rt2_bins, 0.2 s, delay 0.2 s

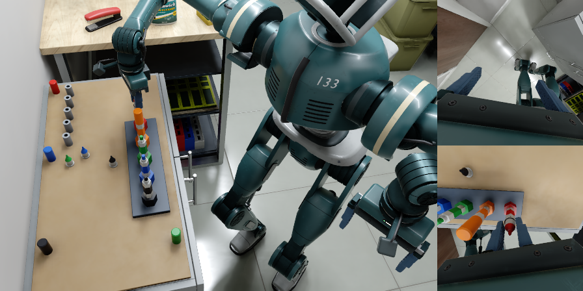R 305 -404 137, 1 0 -100, -30 -95 0, 24. L 298 320 276, 0 0 -100, 0 -100 0, 110. Base. Camera 751 323 939, -48 -43 -77, -70 71 4

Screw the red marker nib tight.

0 128 128 128 127 128 215 200 128 128 128 128 128 128 0 128 128 128
